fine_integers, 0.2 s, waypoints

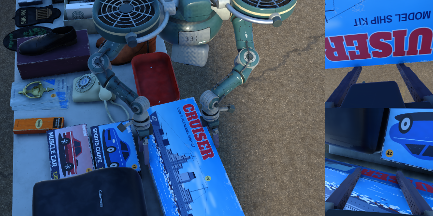R 407 -256 153, 36 -4 -93, -93 -11 -35, 80. L 380 31 163, 5 11 -99, -99 -8 -6, 80. Camera 1440 -346 1737, -62 10 -78, 18 98 -2
40677,-25606,15277,-21526,19356,-4320,7988,37966,3138,16342,-22329,20446,596,7998

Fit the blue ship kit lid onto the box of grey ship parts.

40774,-24503,14673,-21435,19122,-4148,8000,37892,2155,16044,-22410,20518,505,8000
